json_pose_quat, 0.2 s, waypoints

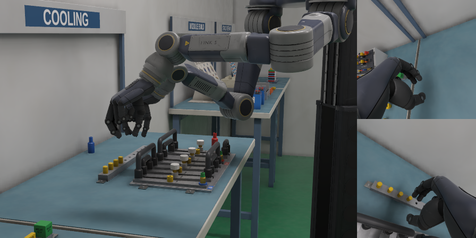R 549 -110 134, 6 1 -100, 79 -61 4, 38, tips 15 21 125, 24 74 126, 6 73 125, -10 40 63, -21 40 57. L 622 188 197, 0 0 -100, -100 1 0, 26, tips 15 -26 124, 24 -67 126, 7 -68 126, -9 -40 65, -22 -38 59. Base. Camera 788 1361 440, -24 -95 -18, -97 25 0
{"right": {"position": [0.549, -0.110, 0.134], "rotation": [0.011, 0.898, 0.440, 0.028], "gripper": 0.038, "thumb": [0.015, 0.021, 0.125], "index": [0.024, 0.074, 0.126], "middle": [0.006, 0.073, 0.125], "ring": [-0.010, 0.040, 0.063], "little": [-0.021, 0.040, 0.057]}, "left": {"position": [0.622, 0.188, 0.197], "rotation": [0.002, -0.704, 0.710, 0.000], "gripper": 0.026, "thumb": [0.015, -0.026, 0.124], "index": [0.024, -0.067, 0.126], "middle": [0.007, -0.068, 0.126], "ring": [-0.009, -0.040, 0.065], "little": [-0.022, -0.038, 0.059]}, "base": [0.000, 0.000, 0.000]}

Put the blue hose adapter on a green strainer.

{"right": {"position": [0.570, -0.158, 0.134], "rotation": [0.020, 0.919, 0.392, 0.049], "gripper": 0.039, "thumb": [0.015, 0.020, 0.125], "ring": [-0.010, 0.040, 0.065], "little": [-0.021, 0.040, 0.058]}, "left": {"thumb": [0.015, -0.027, 0.124], "middle": [0.007, -0.068, 0.125], "little": [-0.021, -0.038, 0.059]}}
